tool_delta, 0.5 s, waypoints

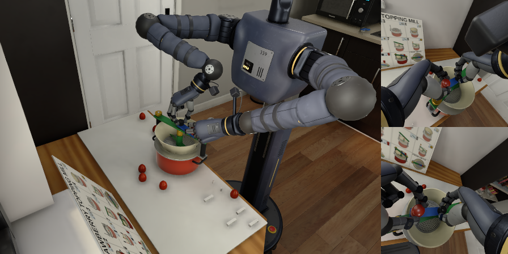R 3 615 876, 0 100 -1, -98 0 -20, 16, tips 13 31 124, 24 62 125, 7 63 125, -10 43 56, -22 42 51. L 54 600 820, -32 60 73, 91 0 40, 18, tips 15 -29 124, 24 -61 126, 7 -64 125, -10 -43 56, -22 -42 51. Camera 827, 4 59 81, 100 -6 0

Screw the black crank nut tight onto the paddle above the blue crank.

R499500499500500580484t507520493i498492497m499491496r500500500l501499501 L500501499500500500485t502480494i497514494m500509496r500500500l500500500
